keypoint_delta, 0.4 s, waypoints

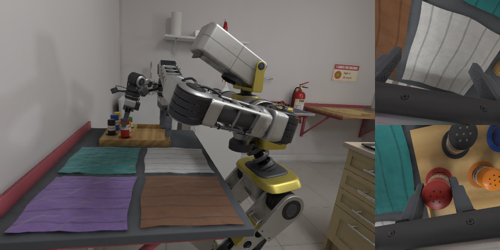R -278 262 992, -25 97 -5, -20 0 98, 39. L -68 214 770, 0 100 0, -27 0 96, 110. Base. Camera 363, 2 25 97, 100 -6 0

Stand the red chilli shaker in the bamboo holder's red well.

R500506500499500506501500494
